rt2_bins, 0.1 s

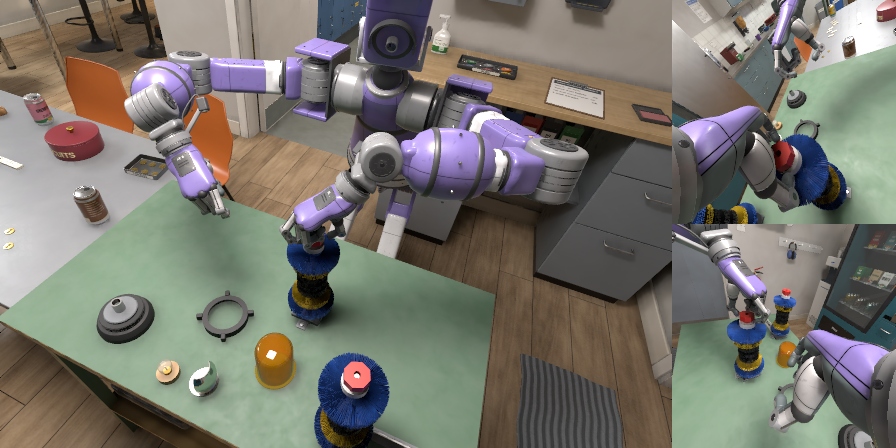R 500 -195 258, -28 28 -92, 71 71 0, 30, tips 16 16 107, 16 78 108, 6 44 75, -10 40 66. L 500 5 245, 0 1 -100, -64 77 1, 33, tips 15 -13 108, 16 -79 108, 6 -43 69, -10 -41 62. Base. Camera 948 198 776, -68 -23 -70, -39 92 8

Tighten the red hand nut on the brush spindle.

0 128 128 128 128 128 128 176 128 128 128 128 128 128 128 128 128 128 128 128 128 128 128 128 128 165 171 128 128 128 128 128 128 128 128 129 128 128 130 128 128 128
